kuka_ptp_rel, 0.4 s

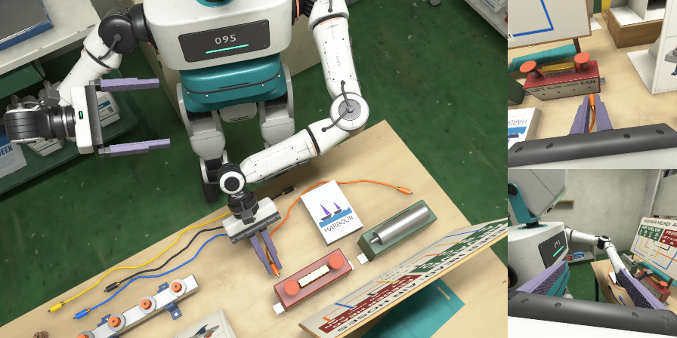R joints 31 53 9 119 -44 89 -23, 310 -167 366, -9 95 -28, 98 4 -18, 128. L joints 77 4 -96 81 -146 89 101, 603 14 50, 67 23 -71, 32 -95 0, 13. Torso joints 390. Base. Camera 840 -1 1136, -42 1 -91, 17 98 -7

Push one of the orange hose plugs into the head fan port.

L: PTP_REL {A1 0.14, A2 0.58, A3 0.10, A4 -0.31, A5 0.07, A6 -0.68, A7 -0.60}
L: GRIP(0.4)
